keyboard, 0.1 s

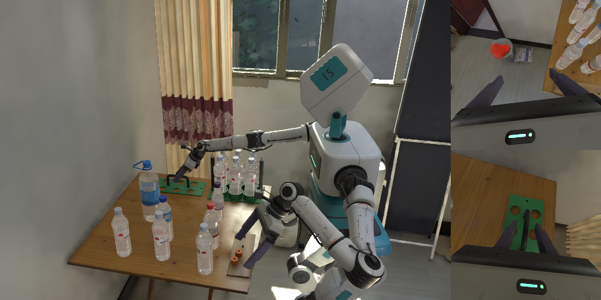R -262 1123 1839, -59 79 17, 18 -8 98, 51. L 54 917 1038, -57 82 -10, -17 0 99, 128. Base. Camera 1876, 0 46 89, 100 1 0

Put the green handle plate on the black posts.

R> x40
